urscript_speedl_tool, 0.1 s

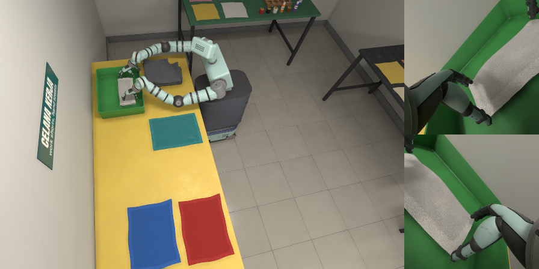R -469 1474 1341, -5 100 -1, -97 -5 -26, 79, tips 13 -8 104, 18 83 105, 3 86 105. L -411 1474 1128, -5 100 -1, 97 5 25, 77, tips 13 5 105, 18 -83 106, 3 -86 105. Base. Camera 1532, 8 87 49, 100 -9 0

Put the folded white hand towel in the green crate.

speedl(in_tool([0.004, -0.008, -0.125, 0.02, -0.04, 0.04]), a=5) # right
rq_move(79) # right
set_thumb([-0.004, 0.041, -0.001]) # right
set_index([-0.001, -0.026, 0.002]) # right
set_middle([0.000, -0.030, 0.000]) # right
speedl(in_tool([-0.009, -0.002, -0.128, -0.06, 0.02, 0.00]), a=5) # left
rq_move(74) # left
set_thumb([0.001, -0.026, 0.002]) # left
set_index([-0.001, 0.027, 0.004]) # left
set_middle([0.000, 0.036, 0.005]) # left
set_base([0.000, 0.000, 0.00])
